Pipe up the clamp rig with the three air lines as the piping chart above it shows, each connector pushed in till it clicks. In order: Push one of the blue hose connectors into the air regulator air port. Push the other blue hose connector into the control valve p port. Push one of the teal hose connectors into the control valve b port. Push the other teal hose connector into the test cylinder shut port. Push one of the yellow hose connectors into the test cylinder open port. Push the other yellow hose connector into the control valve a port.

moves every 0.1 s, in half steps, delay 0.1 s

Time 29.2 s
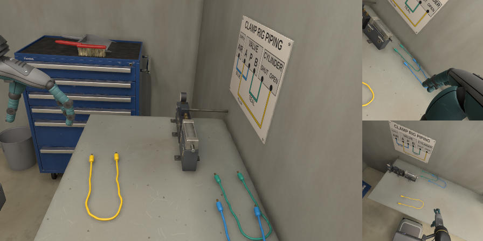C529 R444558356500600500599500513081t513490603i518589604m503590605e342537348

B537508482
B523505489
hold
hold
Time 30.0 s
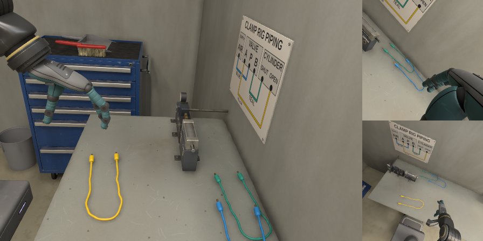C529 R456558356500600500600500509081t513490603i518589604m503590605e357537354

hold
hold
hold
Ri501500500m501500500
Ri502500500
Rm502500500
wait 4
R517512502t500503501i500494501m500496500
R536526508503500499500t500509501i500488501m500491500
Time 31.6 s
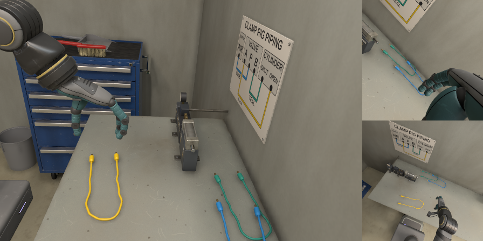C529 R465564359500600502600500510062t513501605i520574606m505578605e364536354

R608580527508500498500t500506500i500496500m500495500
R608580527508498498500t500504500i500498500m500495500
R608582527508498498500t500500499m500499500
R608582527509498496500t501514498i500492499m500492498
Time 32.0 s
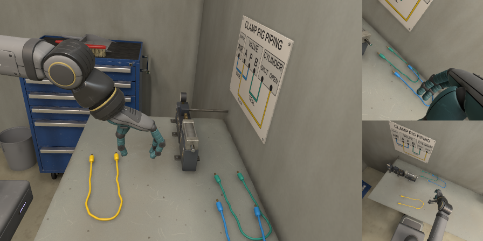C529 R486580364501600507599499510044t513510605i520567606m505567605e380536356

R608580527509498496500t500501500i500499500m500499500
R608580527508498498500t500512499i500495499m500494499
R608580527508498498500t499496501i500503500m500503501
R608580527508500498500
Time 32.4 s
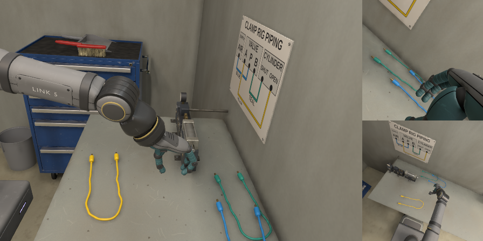C529 R504593369501599512599497512031t513519604i520562605m505562605e398541358

R608580527509500496500
R608580527509498496500t500497500m500501500
R608580527509498496500
R607580526508498498500
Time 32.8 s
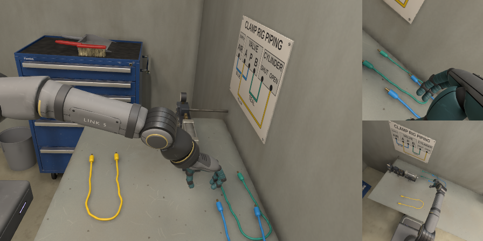C529 R523607374502599517599496512039t512513605i520565605m505566605e416553359

R593584525508500498500
R575584525506500497500
R547572518
R524554515
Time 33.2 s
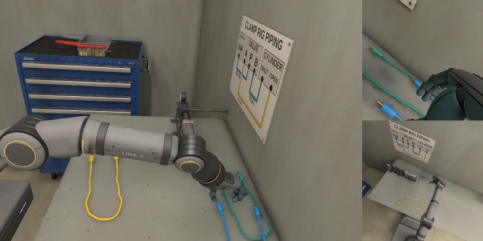C529 R538622379503598521599495512040t512513605i520565605m505566605e432574360

R508530506
R503514504
hold
hold
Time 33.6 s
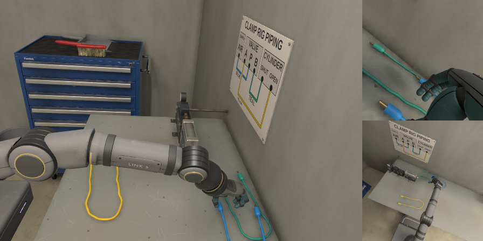C529 R540627380503598521599494512040t512513605i520565605m505566605e434581360

hold
hold
hold
R499498497
R499496497
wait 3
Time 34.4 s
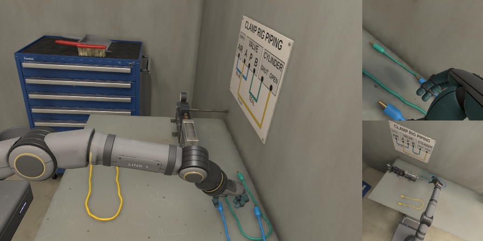C529 R540627380504598521599494512040t512513605i520565605m505566605e434581360

R498514504502500501500t500503500i500498500m500497500
R495528509t500506500i500495500m500495500
R495542513m500495500
R495542513t500505500i500495500m500495500
R497536510t500504500i500495500m500495500
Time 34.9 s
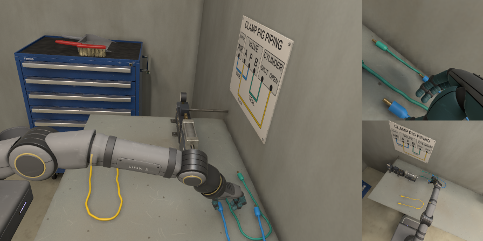C529 R539630381503598522599494512033t512516605i520562605m505562605e434581361

R499526506t500504500m500495500
R501516503t500504500i500496500m500495500
R499512502t500505500i500496500m500495500
Ri500496500m500495500
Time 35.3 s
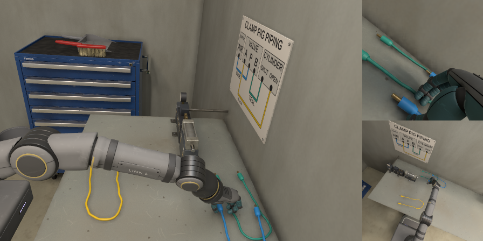C529 R539635383503598522599494512023t512521605i520556605m505555605e435582361

Rt501506500i500495500m500495500
Rt501506500i500495500m500495500
Rt501507500i500495500m500495500
Rt501508499i500495500m500495500
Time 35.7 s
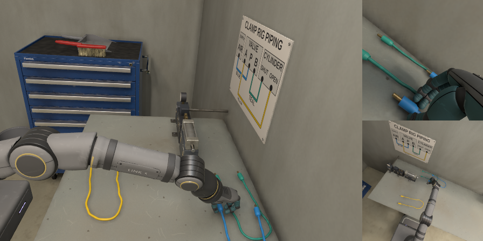C529 R539635383503598522599494512015t512522605i520551605m505549605e434582361

Rt501510499i500495500m500495500
Rt501510499m500495500
Rt501509498m500498499
Rt501515496i499494498m499495498
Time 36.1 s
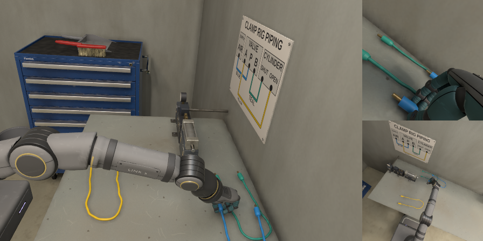C529 R539635383503598522599494512009t512524606i520547606m505544606e434582361

Rt502521493i498491496m499493496
Rt502518494i498493497m499495497
Rt501509497i499501499m500503499
Rt501498499i501509500m501512500
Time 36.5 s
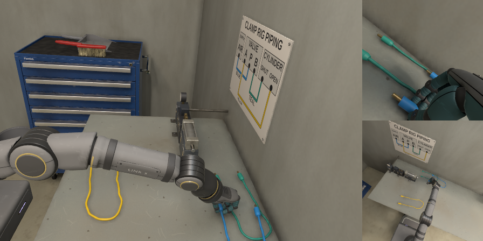C529 R539635383503598522599494512006t512526605i520546606m505543605e434582361

Rt501494499i501511499m501515500
Ri500511499m500512500
Rt501493500i499506500
Rm500504501
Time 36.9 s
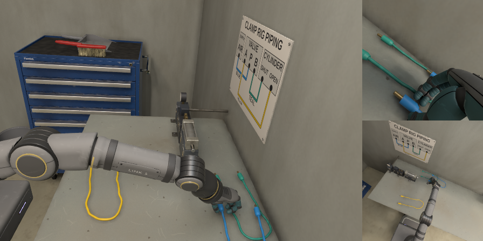C529 R539635383503598522599494512020t512524604i521557605m506556605e435582361

R500508500t501493501i500500501
Ri500499500
R500506500t501493502
Rt501492502
R499506502
hold
Rt501493501m500499500
Rt501493501
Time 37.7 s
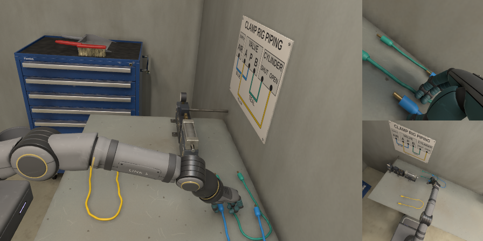C529 R539635383503598522599494512026t512521604i520558605m506560606e435582361

hold
Rt501499501i500498500m500497500
R502510501500504500500t500504500i500495500m500494500
R504510500500508500500t500505500
R504512500t500506500i500495500m500494500
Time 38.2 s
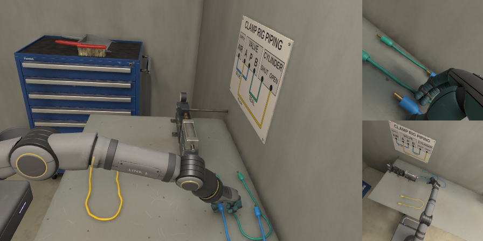C529 R539635383504598522599494511023t512520605i520555605m505555606e435582362

Ri500495500m500494500
Rt501508499i500495500m500494499
Rt501509499i500495500m500494499
Rt501509499i500495500m500495500
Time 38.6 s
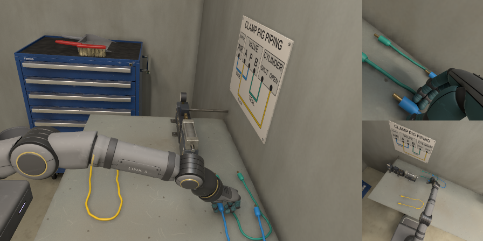C529 R539635383504598521599494509017t512520605i520550605m505549605e434582362

Rt500508499i500495500m500495500
Rt500504499i500498500m500499500
Rt501511498i499496499m500498499
Rt501517495i498493497m499495497
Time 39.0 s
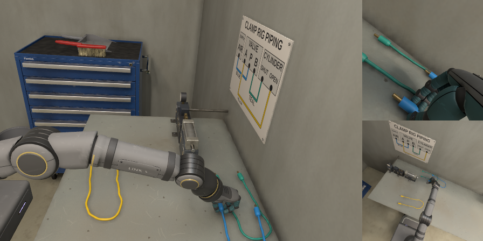C529 R539635383504598521599494509010t512523605i520547606m506544605e434582362

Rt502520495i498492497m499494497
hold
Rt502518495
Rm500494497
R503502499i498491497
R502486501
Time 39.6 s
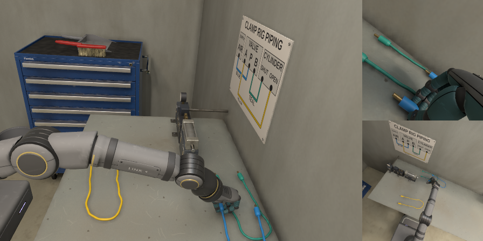C529 R539635383504598522599494509007t512525605i520546606m505543605e434582362

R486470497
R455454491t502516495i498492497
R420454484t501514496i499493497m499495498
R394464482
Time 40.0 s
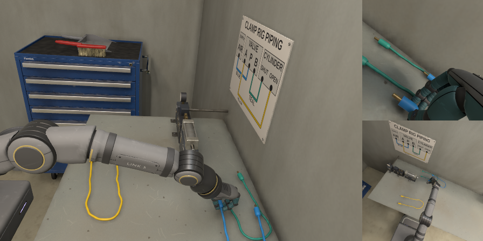C529 R537632383504598522599494509006t512526605i520547606m506543605e432576362

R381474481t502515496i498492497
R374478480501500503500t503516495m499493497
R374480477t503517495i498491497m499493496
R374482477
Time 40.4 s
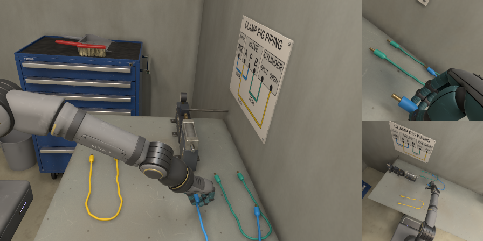C529 R518626380505597522599493509006t511527605i520547606m505544606e418554358

R375482478
R375482478m500492496
R377482479
R380482479
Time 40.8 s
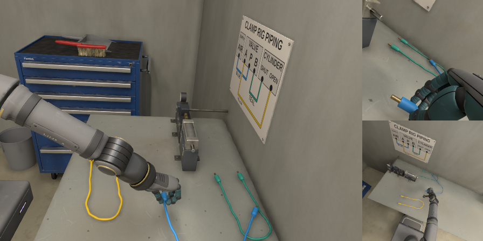C529 R497623376505597522599493509006t511527605i521546606m505544606e400542355

R392484481
R417488485
R444494490
hold
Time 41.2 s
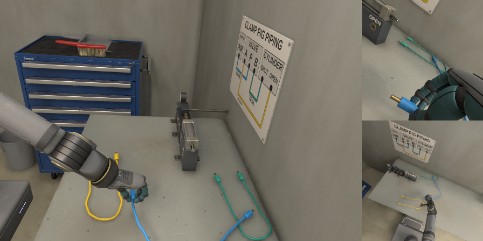C529 R478620373505598522599493509006t511527605i521546606m507544606e383537356

Rt503513496i497493497m498494497
hold
R501500498
hold
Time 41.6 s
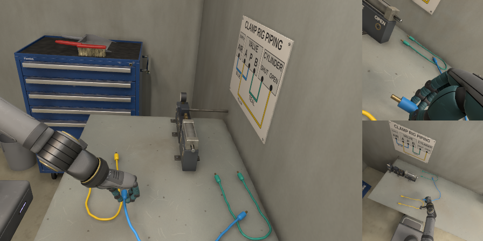C529 R475620372504598522599494509006t510527605i520546606m505544606e380536356

Rt503510498i499494499m500495498
hold
hold
R503500499i499493497
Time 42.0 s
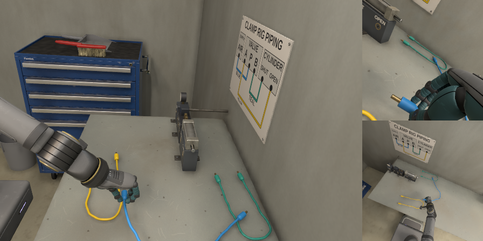C529 R475619372504598522599494509006t511527605i521547607m505545606e380536356

hold
hold
hold
R516512509
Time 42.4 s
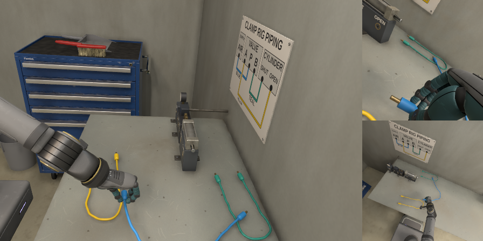C529 R475620372504598522599494509006t511526605i521546606m506545606e380536356

R531524519
R548538528
R557548533
R554552534
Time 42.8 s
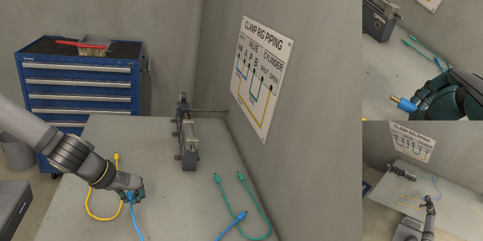C529 R479623375503598522599494509006t511526605i521546606m506544606e386537355

R546554529t503513497i498493498m499493497
R529546518t503514496
R514534508t503515495i497492497m499492496
Rt503511497i498494498m500494497
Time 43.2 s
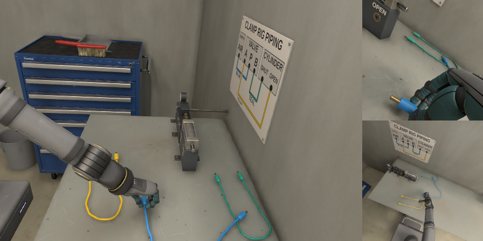C529 R487632380503598522599495509006t511527605i522546606m505544606e398541354

R500506500i498494498
hold
Rt503512497
Rt503514497i498493498m499494497
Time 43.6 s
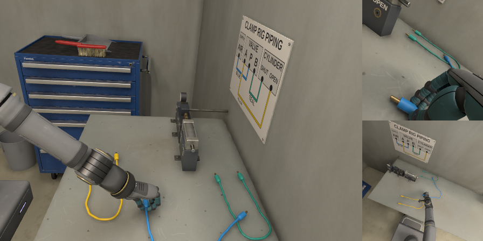C529 R487634380504598522599494509006t511526605i521546606m506544606e400542353

Rt503515495i497492497m499493496
R500500500t502513496i498494498m499495497
R499500502t502505498i499501499m499503499
R497502505500494500500t502496499i501511500m500511499
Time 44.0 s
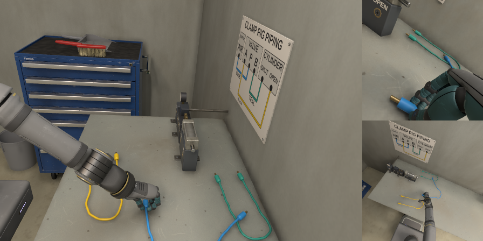C529 R487634380504598522599494509006t511527605i521546606m506544606e400542353

R494502508500486500500t502493499i499512499m500513499
R494502506500482500500t502492499i499511498m499512499
Rt500495500i499505499m499506500
R499500502
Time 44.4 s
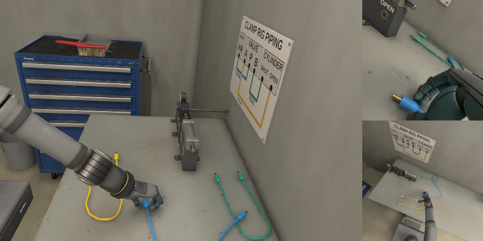C529 R487635381503598522599494514020t513523604i521556606m506555605e400542351

hold
hold
R500500500t500501500
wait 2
R502500501500494500500t500505500i500496500m500495500
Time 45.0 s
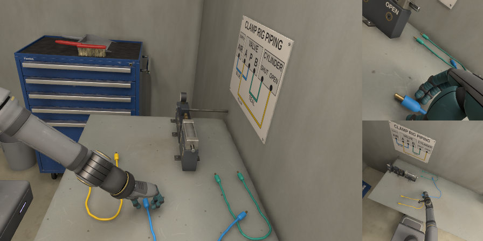C529 R486635382502598522598494518026t513520604i520559605m505559605e401543350

R503502504500488500500
R504502505500484500500i500496500m500495500
R502502505500486500500t500504500i500496500m500495500
R501502503500490500500i500496500m500495500
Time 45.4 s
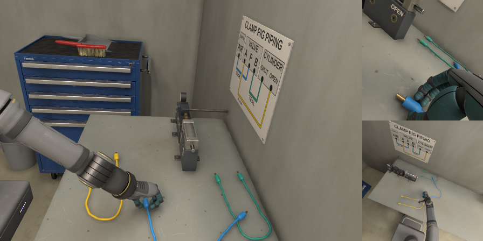C529 R486635383500598522597494524017t513525604i520555605m505554605e402543348

Rt500504500i500496500m500495500
Rt500504500i500495500m500495500
Rt500499500i500495500m500500499
Rt500503499i500499500m500498499
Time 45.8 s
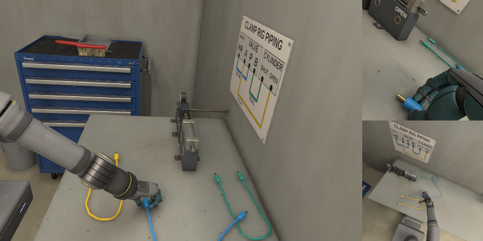C529 R487635383500598522596494527011t513526605i520550606m505550606e402544347

R500502500t501509497i499498499m500496498
Rt501514496i499496498m500494498
Rt501514495i498494497m500493497
hold
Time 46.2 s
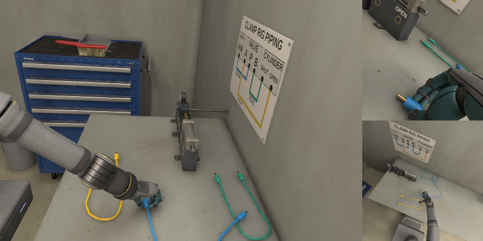C529 R487635383500598522596494527009t513528604i520550605m506549605e402544347

Rt501513496i499494498
R500492500500504500500
R500478500500510500500
R495456497500520500500
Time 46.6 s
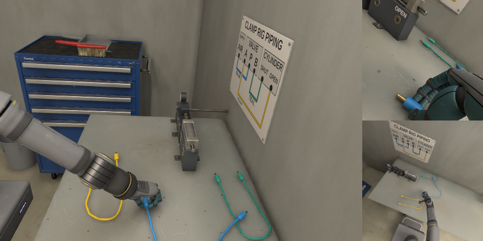C529 R486635383500598522596494526009t513528604i520550605m506549605e402544347

R482432495500532500500
R465422493500540500500
R448426488500544500500
R442440485500540500500
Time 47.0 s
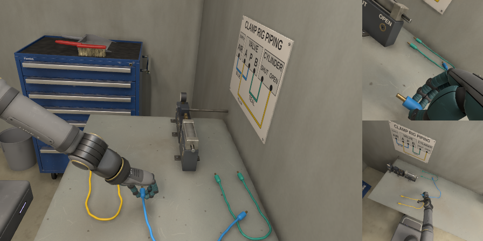C529 R484626383503598521599494511009t513528604i520550605m506549605e393539356

R449456484502532501500
R465472488500522500500
R483486493500512500500
R495494497
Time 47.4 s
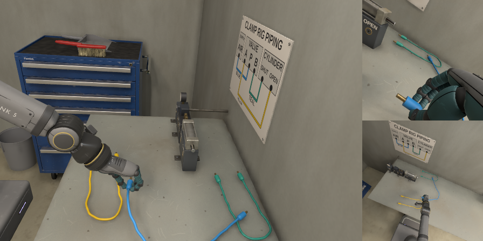C529 R475617380508598520599494490009t513528604i520550605m506549605e378536357

hold
hold
hold
B500504500
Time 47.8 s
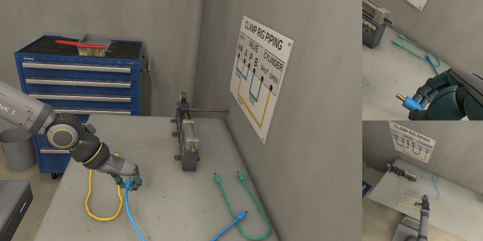C529 R474617380508598520599494489009t513528604i520550605m506549605e377536357

B500511500
B500520500
B501529500
Rt503513496 B501537500
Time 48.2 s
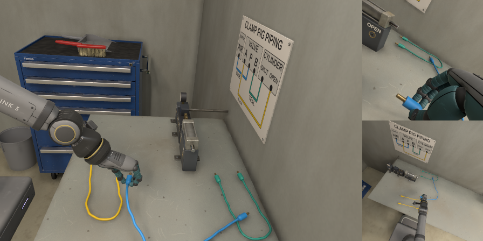C529 R474617384508598520599494489009t513528604i520550605m506549605e376536362

B501544501
B501550501
B501556500
B501561500
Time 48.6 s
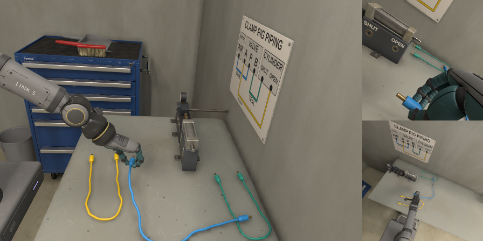C529 R473617406508598520599494489009t513528604i520550605m506549605e375536380

B501565501
B502568501
B502570500
B502570500
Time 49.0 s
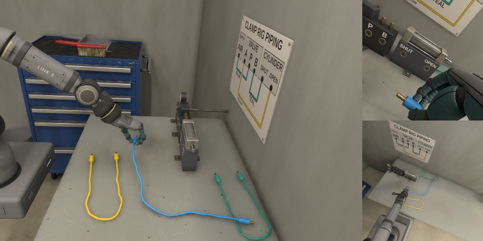C529 R471617435508598520599494490009t513528604i520550605m506549605e373536408

B501570501
B501568501
B501566500
B502562500
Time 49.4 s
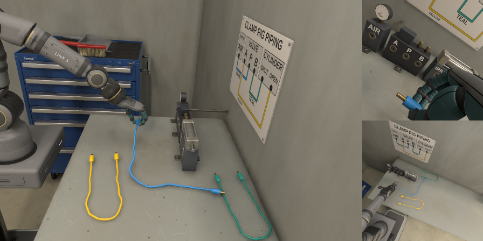C529 R468617465508598520599494490009t514528604i520550605m506549605e371536438

B501558501
B501552501
B501546500
B501539500
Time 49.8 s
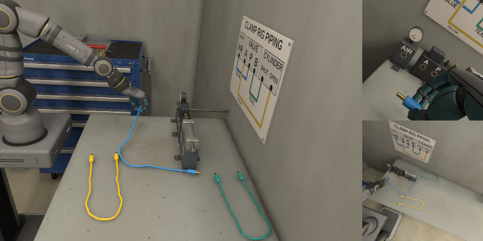C529 R466617490508598520599494490009t514528604i520550605m506549605e369536463

B501531500
B501523500
B500514500
hold
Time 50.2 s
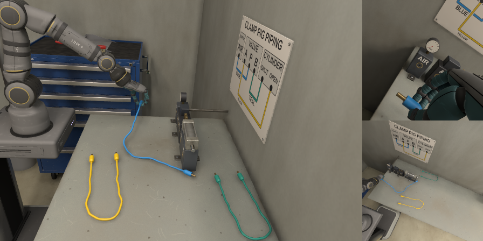C529 R466617502508598520599494490009t514528604i520550605m506549605e368536477

hold
hold
hold
hold
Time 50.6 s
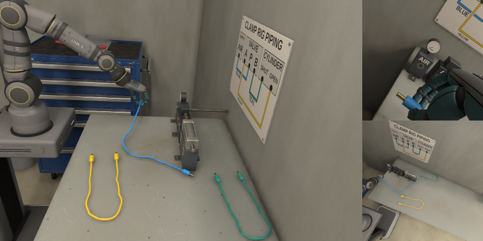C529 R466617502508598520599494490009t514528604i520550605m506549605e368536479

hold
R497500501500510500500
R493500505499522502500t500513495m499493497
R486500509499538502500
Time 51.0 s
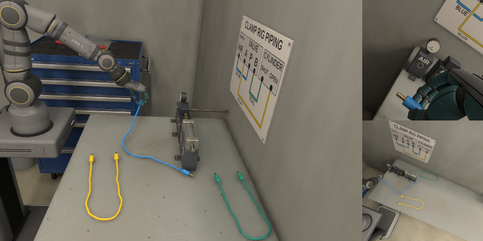C529 R465617502508598520599494489009t514528604i520550605m506549605e368536479

R483500511499550502500
R480500512498560499500
R482498513498566499500
R482496513499570497500
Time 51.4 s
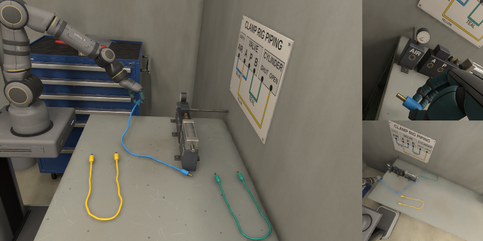C529 R462617504512598516591495459009t513528604i520550605m506549605e367536480

R482498513498570499500
R481500515498568499500
R483502514497568501500t502511497i499496498m499494497
R488502514499568502500t502509498i499496499m499494498
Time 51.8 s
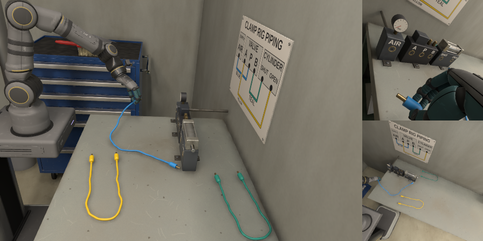C529 R459617506518598510571494430009t513528604i520550605m506549605e371536482

R493504512499568502500
R506508510499568502500m500495498
R521510507499566502500t501511497
R546516500499550502500i499495498m500495497
